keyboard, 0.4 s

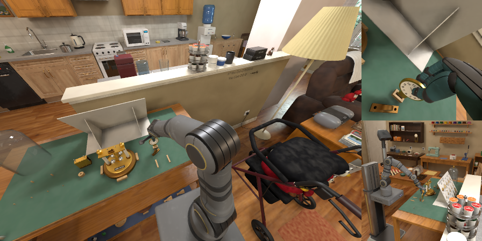R -160 560 442, 0 100 0, -44 0 90, 1, tips 13 32 104, 20 46 105, 6 46 105. Base. Camera 659, 0 68 73, 100 0 0

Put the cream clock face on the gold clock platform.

> a32 r80 s26 i5 e1 l1 x1
